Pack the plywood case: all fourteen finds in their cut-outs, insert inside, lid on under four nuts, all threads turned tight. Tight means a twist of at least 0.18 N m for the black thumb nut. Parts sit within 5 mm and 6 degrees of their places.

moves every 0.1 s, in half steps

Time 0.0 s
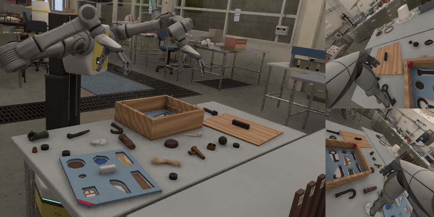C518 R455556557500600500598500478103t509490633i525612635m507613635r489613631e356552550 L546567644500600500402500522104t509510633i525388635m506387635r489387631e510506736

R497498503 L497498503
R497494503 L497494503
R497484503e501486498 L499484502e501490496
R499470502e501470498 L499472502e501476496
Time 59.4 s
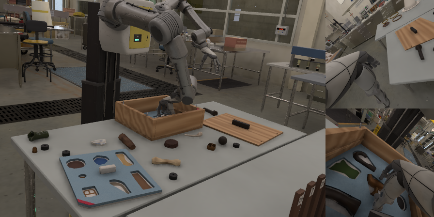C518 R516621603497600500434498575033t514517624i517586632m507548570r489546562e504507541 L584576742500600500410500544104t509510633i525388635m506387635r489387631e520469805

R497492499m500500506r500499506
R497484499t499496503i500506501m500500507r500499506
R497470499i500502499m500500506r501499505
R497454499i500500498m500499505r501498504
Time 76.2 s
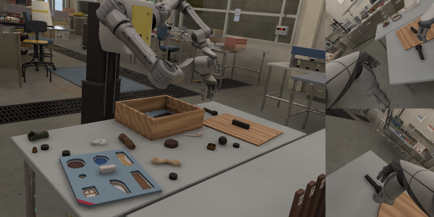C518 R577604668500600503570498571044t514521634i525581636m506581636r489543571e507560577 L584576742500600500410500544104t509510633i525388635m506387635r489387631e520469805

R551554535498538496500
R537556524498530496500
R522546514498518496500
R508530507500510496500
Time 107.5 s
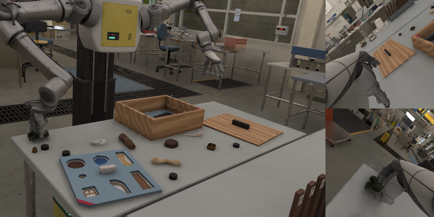C518 R388623530499600502434498575034t514524634i526575635m506573635r489545561e352511536 L580576687500600500433500574104t509510633i525388635m506387635r489387631e544469768

R516450509t501519496r500501499
R533434517t501519496
R548422524t501520496
R561420534t501520495
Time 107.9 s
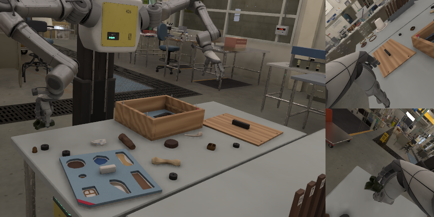C518 R395609534499600501434498575034t514523634i526574635m506573635r489546560e351505536 L580576687500600500433500574104t509510633i525388635m506387635r489387631e544469768

R570426539t501520495e529480486
R580438543t501520495e540490480
R586450545t500520495e550504478
R592464548t500520495e561516474
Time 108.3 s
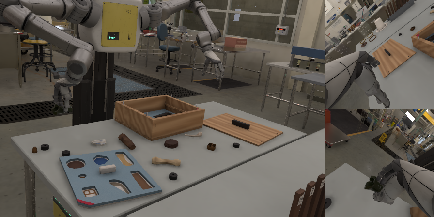C518 R411596542499600501434498575034t514523634i526575635m506573635r489546560e358502533 L580576687500600500433500574104t509510633i525388635m506387635r489387631e544469768

R595476547t500520495
R596488552t500520495
R596494552t500520495
R597498550t500520495
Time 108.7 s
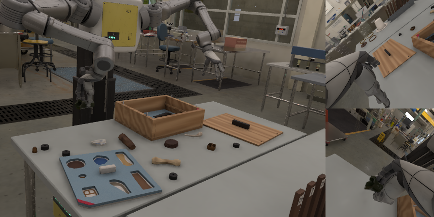C518 R432592553499600502434498575034t514523634i526575635m506573635r489546560e374508527 L580576687500600500433500574104t509510633i525388635m506387635r489387631e544469768

R596498552t500520495e594532485
R596498552t500520495e600530491
R597500550t500520495e599528495
R596500552t500520495e601528502
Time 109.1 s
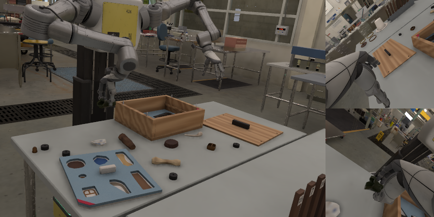C518 R453592563498600502434498575034t514523634i526575635m506573635r489546560e394515525 L580576687500600500433500574104t509510633i525388635m506387635r489387631e544469768

R595498550t500520495
R595498550t500520495
R596498549t500520495
R592500548t500520495
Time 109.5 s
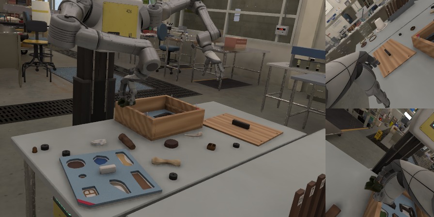C518 R474592574498600502434497575034t514523634i526575635m506573635r489546560e416520528 L580576687500600500433500574104t509510633i525388635m506387635r489387631e544469768

R587500546t500520495e593514528
R576504541500498497500t500520495e582512528
R564512533t500520495e568514529
R547526523t500520495
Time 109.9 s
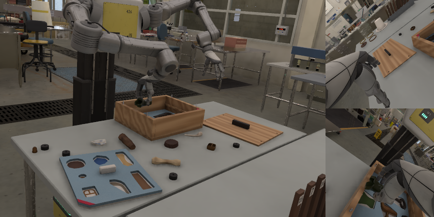C518 R491594583498600502434497575034t514523634i526575635m506573635r489546560e434524534 L580576687500600500433500574104t509510633i525388635m506387635r489387631e543469769

R531542517t499520495
R515560511t499520495
R504570504t499520495
R499568501t499520495
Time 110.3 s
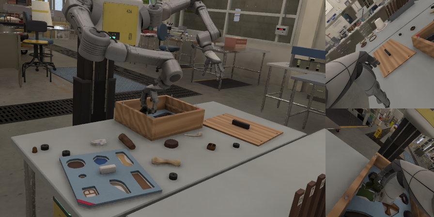C518 R496606585499600502434497575034t514523634i526575635m506573635r489546560e439531539 L580576687500600500433500574104t509510633i525388635m506387635r489387631e544469768

R497560500t499520495
R497540500t499520495
R497524500t499520495
R497510500t499520495e503504503
